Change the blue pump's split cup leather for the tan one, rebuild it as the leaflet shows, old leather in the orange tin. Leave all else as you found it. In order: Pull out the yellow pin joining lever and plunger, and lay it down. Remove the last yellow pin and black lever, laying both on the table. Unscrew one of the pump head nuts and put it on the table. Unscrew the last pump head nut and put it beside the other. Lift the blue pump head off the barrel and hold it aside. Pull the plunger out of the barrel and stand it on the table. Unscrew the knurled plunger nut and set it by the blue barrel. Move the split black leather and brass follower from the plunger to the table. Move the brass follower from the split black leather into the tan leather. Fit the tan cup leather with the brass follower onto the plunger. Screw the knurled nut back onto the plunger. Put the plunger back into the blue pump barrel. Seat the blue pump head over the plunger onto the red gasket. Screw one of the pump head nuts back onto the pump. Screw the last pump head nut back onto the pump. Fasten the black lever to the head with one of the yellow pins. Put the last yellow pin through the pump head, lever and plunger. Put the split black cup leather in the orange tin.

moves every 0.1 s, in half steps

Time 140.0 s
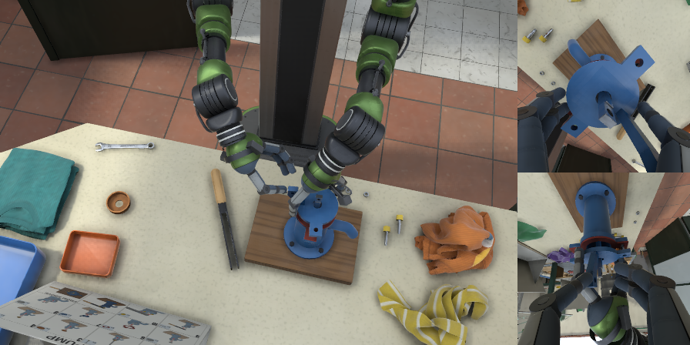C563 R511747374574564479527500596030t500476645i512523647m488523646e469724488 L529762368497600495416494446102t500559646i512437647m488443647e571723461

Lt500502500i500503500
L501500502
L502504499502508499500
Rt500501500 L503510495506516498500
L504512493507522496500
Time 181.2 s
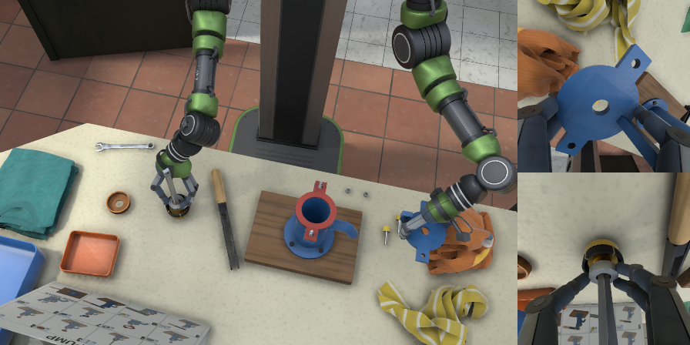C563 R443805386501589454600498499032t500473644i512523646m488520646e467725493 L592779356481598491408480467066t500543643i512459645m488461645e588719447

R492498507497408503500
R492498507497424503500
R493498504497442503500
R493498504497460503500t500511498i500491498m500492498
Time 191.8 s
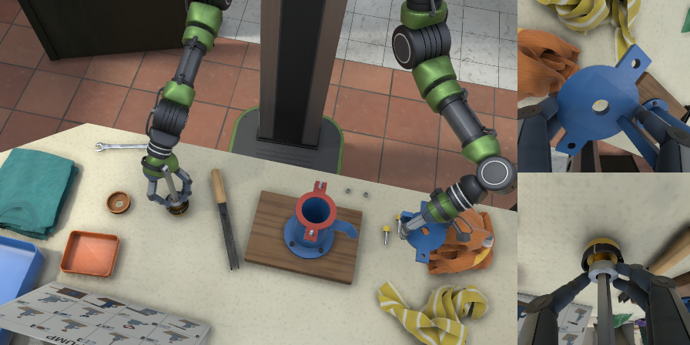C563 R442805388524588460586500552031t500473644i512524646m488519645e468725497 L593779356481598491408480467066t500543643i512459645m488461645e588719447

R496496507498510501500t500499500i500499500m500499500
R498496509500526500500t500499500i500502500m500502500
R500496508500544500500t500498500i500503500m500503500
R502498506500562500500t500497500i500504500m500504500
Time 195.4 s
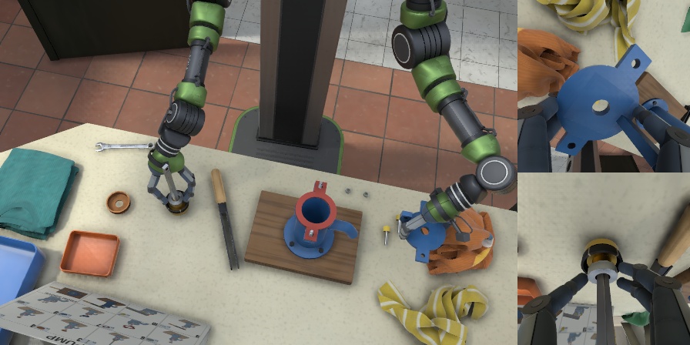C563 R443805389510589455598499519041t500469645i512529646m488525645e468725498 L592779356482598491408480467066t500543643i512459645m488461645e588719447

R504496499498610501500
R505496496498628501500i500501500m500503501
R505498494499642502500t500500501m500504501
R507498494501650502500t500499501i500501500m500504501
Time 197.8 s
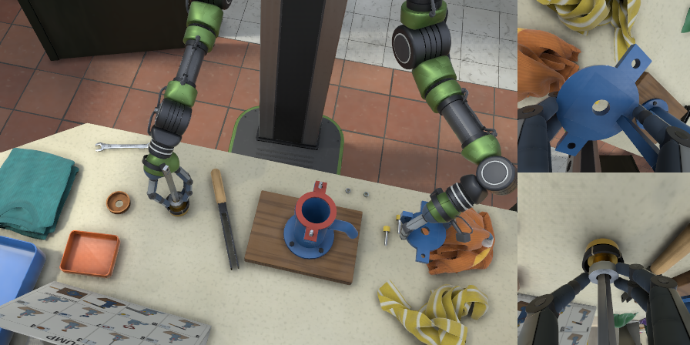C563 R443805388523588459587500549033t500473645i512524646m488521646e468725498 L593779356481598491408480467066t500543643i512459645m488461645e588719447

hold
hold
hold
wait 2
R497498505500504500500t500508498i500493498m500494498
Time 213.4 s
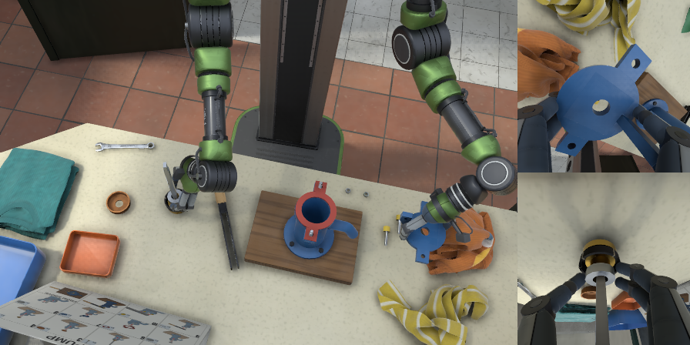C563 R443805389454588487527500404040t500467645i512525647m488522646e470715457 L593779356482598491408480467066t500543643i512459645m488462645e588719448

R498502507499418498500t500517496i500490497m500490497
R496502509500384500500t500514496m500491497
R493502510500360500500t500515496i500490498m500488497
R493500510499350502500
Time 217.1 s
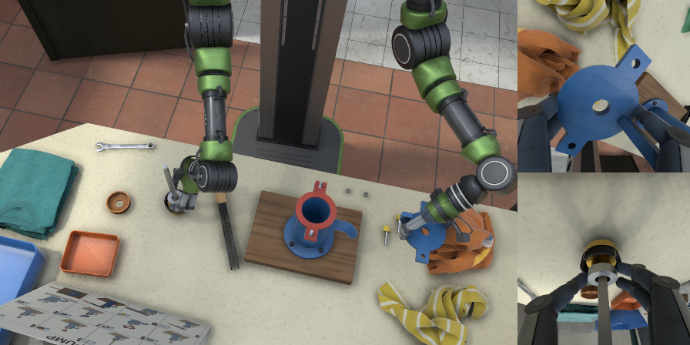C563 R443805389454588486529500404037t500471645i512526646m488524646e470715456 L592779356482598491408480467066t500543643i512459645m488462645e588719448

R496502509499418498500t500515496i500490498m500493498
R495502510499384498500t500515496i500490498m500491498
R493502510500360500500t500515495i500489497m500490497
R491500513501350502500t500514496m500489497
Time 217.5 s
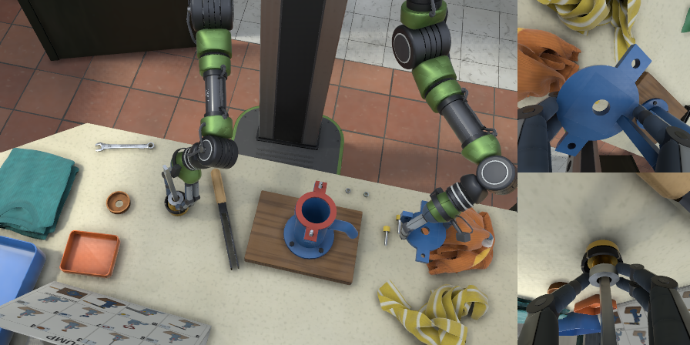C563 R443805389472589463578499437032t500475644i512525646m488524646e469722475 L593779356481598491408480467066t500543643i512459645m488462645e588719447

R491500511499350502500
R491500511499358504500
R492500509497374503500
R492500507497390503500
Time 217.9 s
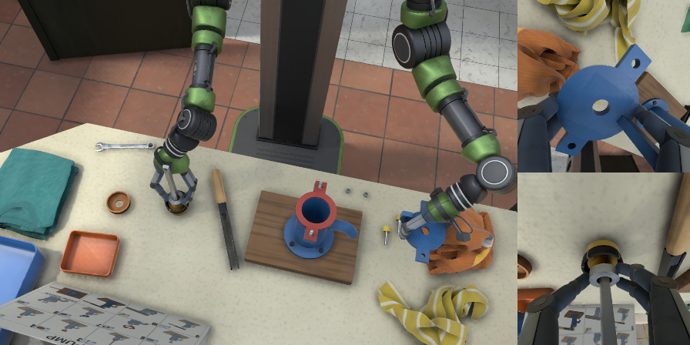C563 R443806389504589454600498506032t500475644i512525646m488524646e468725495 L592779356481598491408480467066t500543643i512459645m488462645e588719447

R491500505497406503500
R491500505497422503500
R492498502497442503500
R492498502497458503500
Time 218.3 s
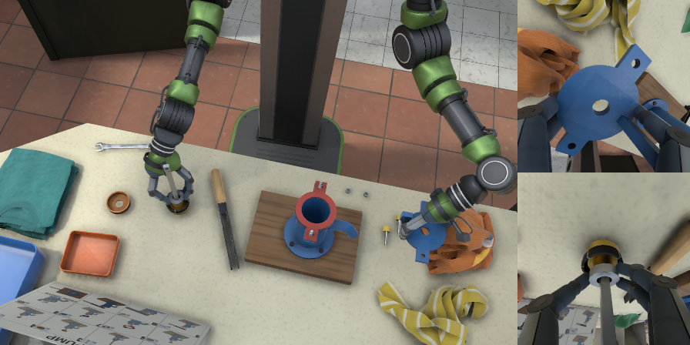C563 R442805390522589459589499545032t500475644i512525646m488524646e468725499 L593779356481598491408480467066t500543643i512459645m488462645e588719447

R494492502
R494486502496486501500
R496478501
R498474501
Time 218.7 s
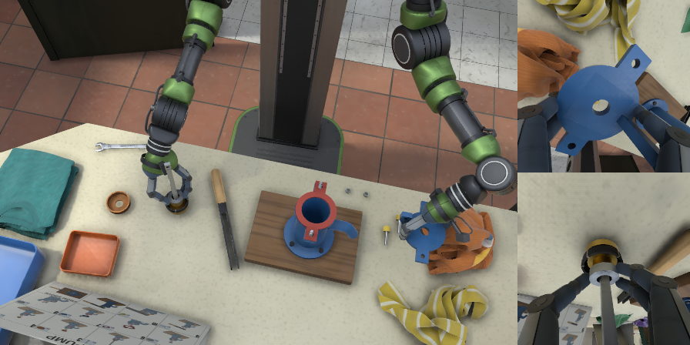C563 R442804390525588460585500552032t500475644i512525646m488523646e468725499 L592779356482598491408480467066t500543643i512459645m488462645e588719447

R498476501
Rt500514496i500484495
hold
hold
hold
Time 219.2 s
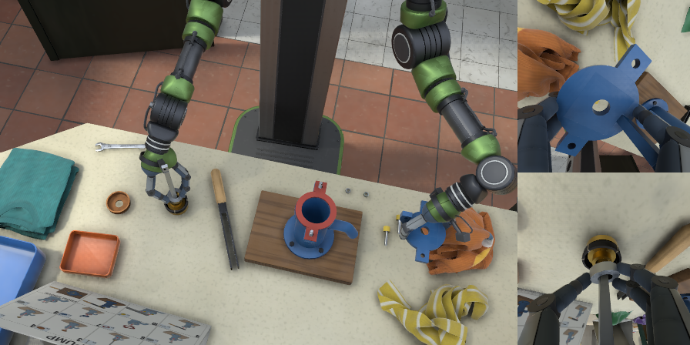C563 R442802389524588460585500552029t500476644i512525646m488519645e468725500 L592779356481598491408480467066t500543643i512459645m488462645e588719447

hold
Rt500512497m500495499
hold
hold
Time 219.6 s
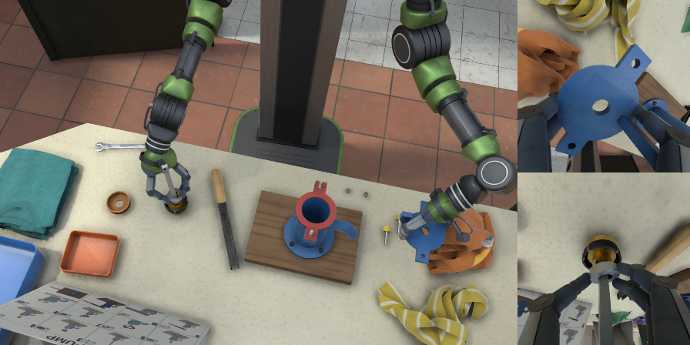C563 R442802389524588460585500552029t500476645i512525646m488519645e468725500 L592779356482598491408480467066t500543643i512459645m488462645e588719447

hold
R497492503499500488500
R494484502498500478500t500511497m500497499
R492466500495500470500i500485495
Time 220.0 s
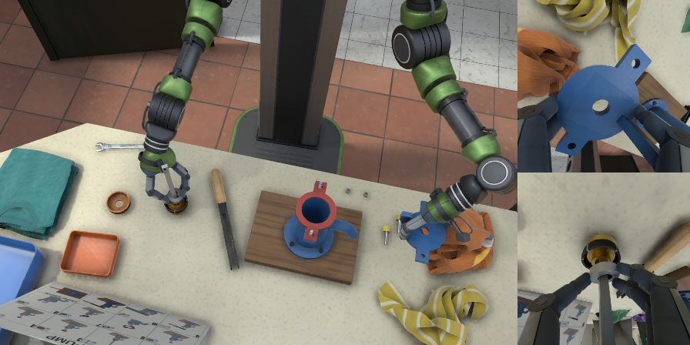C563 R442801390528587459585496552029t500476645i512525646m488519645e468725499 L592779356482598491408480467066t500543643i512459645m488462645e588719447

R493446498496500472500m500498499
R496416499496500480500t500506499i500488497m500501501
R496392501t500507498
R499376502t500508498i500487496m500499500
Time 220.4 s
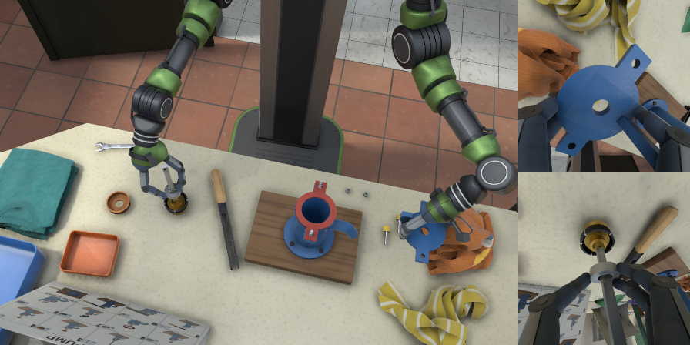C563 R441791389539582458584487552030t500475645i512525647m488519646e469725500 L592779356482598491408480467066t500543643i512459645m488462645e588719447

R499368504t500510498i500486496
R499368504t500511497i500485495m500498499
R499366504t500510497
R499368502i500488497
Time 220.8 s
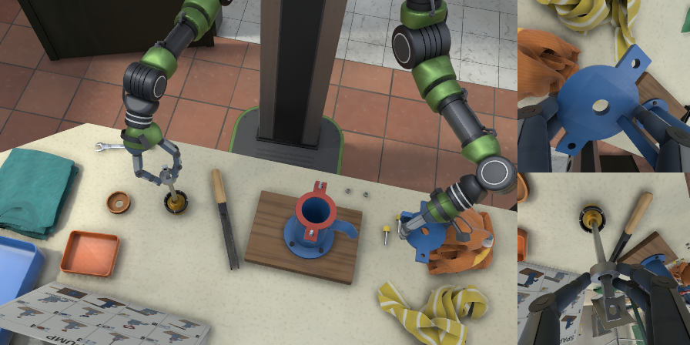C563 R441770389539582458584487552029t500476645i512525646m488519645e469725501 L592779356481598491408480467066t500543643i512459645m488462645e588719447

R503372503
R514396506t500509498i500487496m500499500
R532426509499498498500t500508498i500485496
R560474514
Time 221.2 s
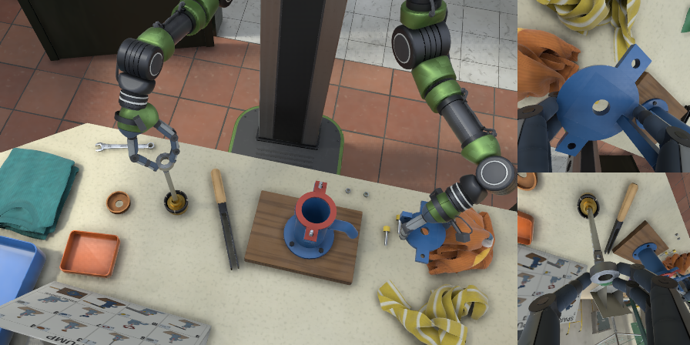C563 R443753389539582458584487552029t500476645i512525647m488519646e469725500 L592779356482598491408480467066t500543643i512459645m488462645e588719447

R586516517i500486496
R606550519i500488496
R616566520t500508498
R621574521m500500501
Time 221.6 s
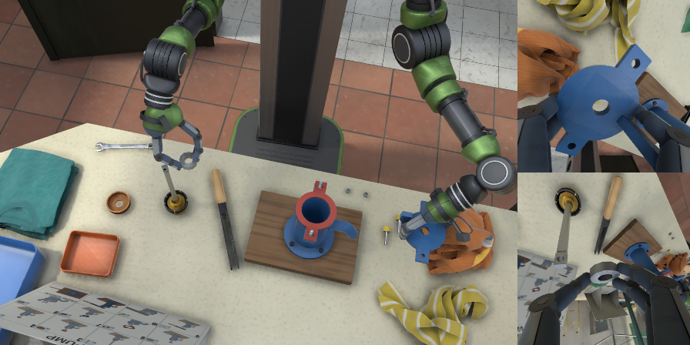C563 R458758391539582458584486552029t500476645i512525647m488519646e470724508 L592779356482598491408480467066t500543643i512459645m488462645e588719447

R623578523
R623580523i500486496
R623582523i500488497
R616586519t500507499i500489497m500501500
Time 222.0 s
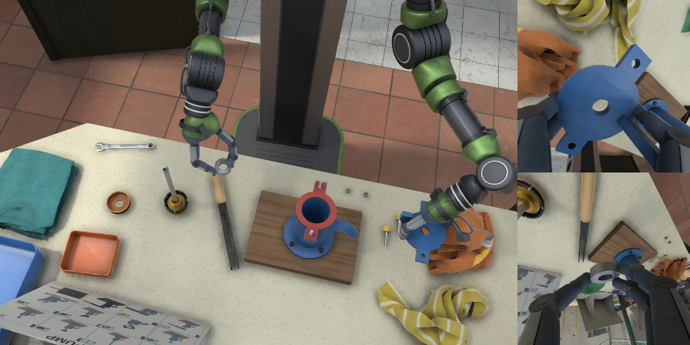C563 R477771394539582458584487552029t500476645i512525647m488519646e467724514 L592779356482598491408480467066t500543643i512459645m488462645e588719447

R608592513t500506499i500490497
R597604505
R587612498m500502500
R573614493t500505499i500491498
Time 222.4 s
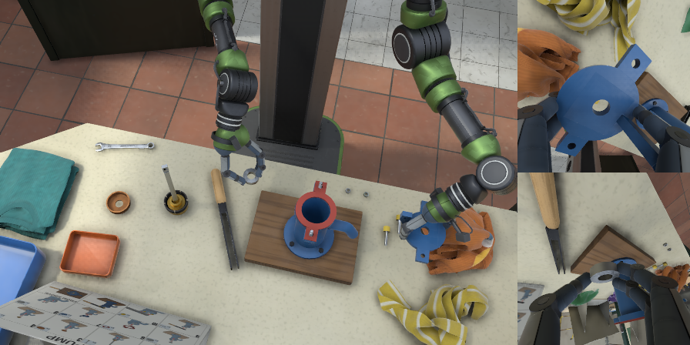C563 R493786395539582458584487552030t500476646i512526647m488519646e464724511 L592779356482598491408480467066t500543643i512459645m488462645e588719447

R560610493
R543596496i500490497
R525580499i500488497
R511560501
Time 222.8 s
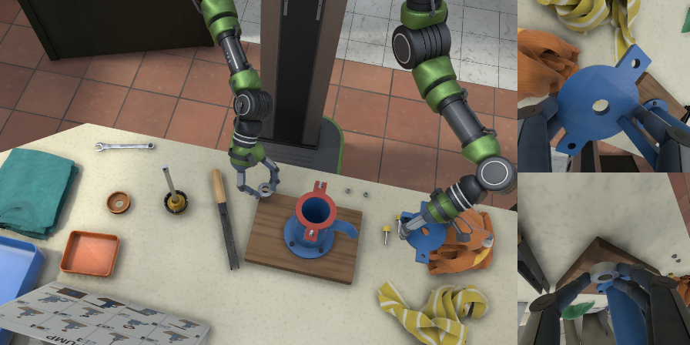C563 R502803394540581458584487553030t500475646i512525647m488520646e466725503 L593779356482598491408480467066t500543643i512459645m488462645e588719447

R503542503
R499524504t500506498i500490497
R499512502t500505498i500493498
Rt500501500i500498499m500500501
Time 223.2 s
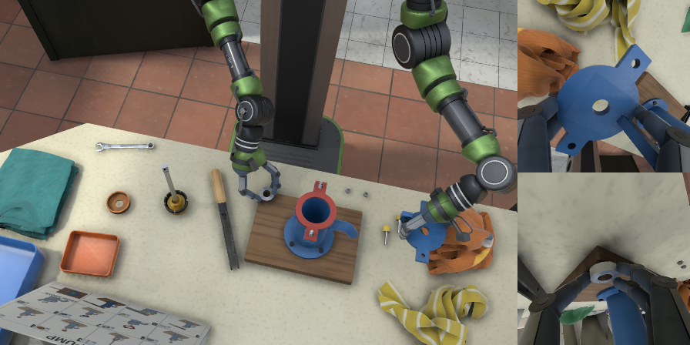C563 R502807394540581457584487553030t500475645i512525647m488520646e467725501 L592779356481598491408480467066t500543643i512459645m488462645e588719447

Rt500499501i500501500m500501500
Rt500497501i500501500m500502500
Rt500495501i500502500m500503500
Rt500493501i500503500m500505500
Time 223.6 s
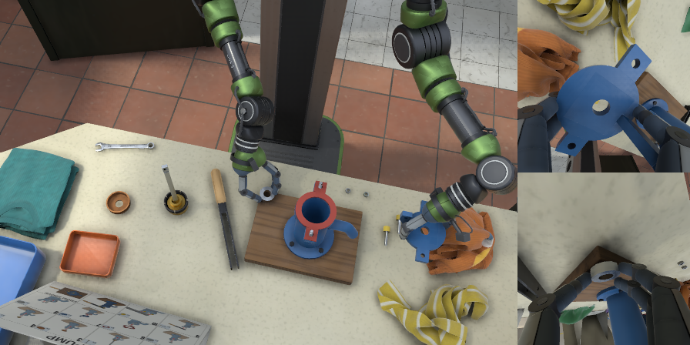C563 R502807394539581457584487553033t500475645i512528647m488522646e467725501 L592779356481598491408480467066t500543643i512459645m488462645e588719447

Rt500489501i500506500m500509500
Rt500488501i500505500m500508500
Rt500487501i500501500m500506500
Rt500486501
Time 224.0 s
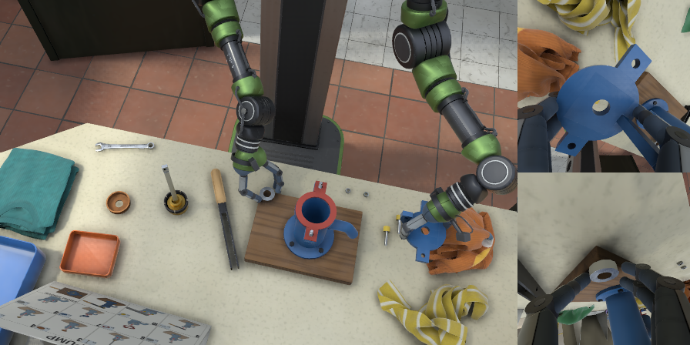C563 R503808394539581457584487553042t500473644i512533647m488530646e467725501 L593779356481598491408480467066t500543643i512459645m488462645e588719447

Rt500486502
Rt500485502
R494504502t500485502
R494492502t500484502
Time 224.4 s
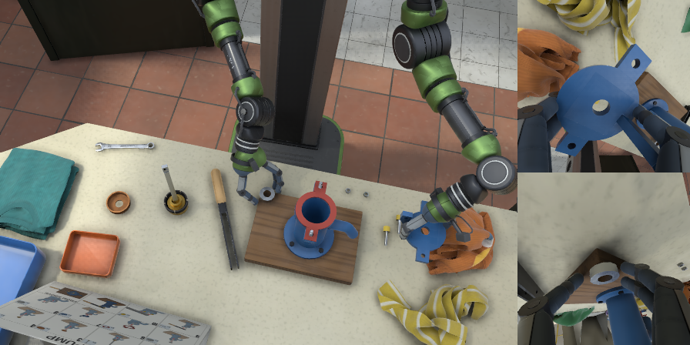C563 R502808394540581458584487553055t500460646i512532647m488531646e467725501 L593779356481598491408480467066t500543643i512459645m488462645e588719447

R498472501t500501500
R497454505t500507500
R500444506t500508500
R499446504t500505500
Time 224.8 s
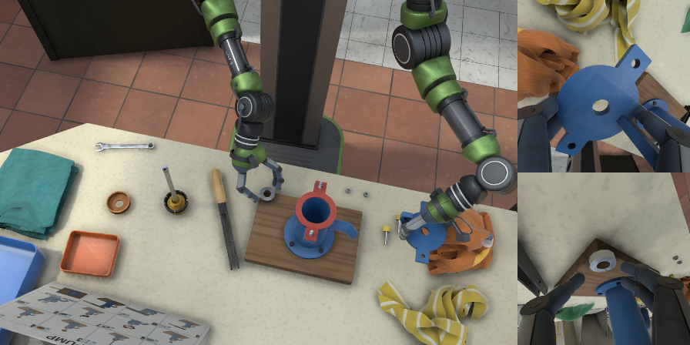C563 R502802394540581458584487553050t500465646i512532647m488531646e466725503 L592779356481598491408480467066t500543643i512459645m488462645e588719447

R499454502
R499470502
hold
hold
